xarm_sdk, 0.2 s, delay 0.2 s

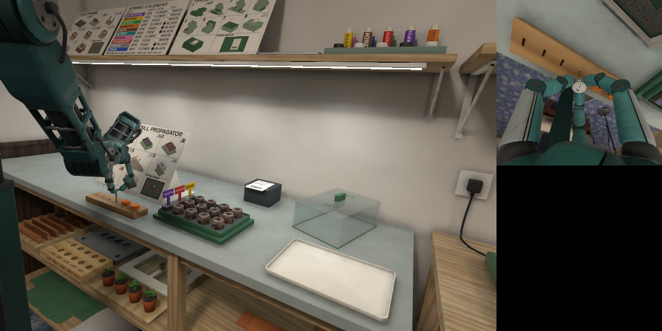R -71 493 76, 0 0 -100, 93 -38 0, 21, tips 0 -18 152, 16 9 152, -17 10 152. Base. Camera 475 -395 421, -9 97 -24, 99 11 7
arm.set_servo_cartesian([-71.2, 493.0, 76.2, -180.0, 0.0, 67.7])
arm.set_gripper_position(119)
arm.move_thumb(0.0, -18.3, 151.8)
arm.move_index(15.9, 9.2, 151.8)
arm.move_middle(-16.7, 9.6, 151.6)
base.move(0.0, 0.0, 0.0)

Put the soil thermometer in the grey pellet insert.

arm.set_servo_cartesian([-45.3, 492.4, 109.8, -180.0, 0.0, 65.0])
arm.set_gripper_position(35)
arm.move_thumb(0.0, -11.3, 149.1)
arm.move_index(6.1, 3.3, 147.0)
arm.move_middle(-7.6, 4.2, 147.1)
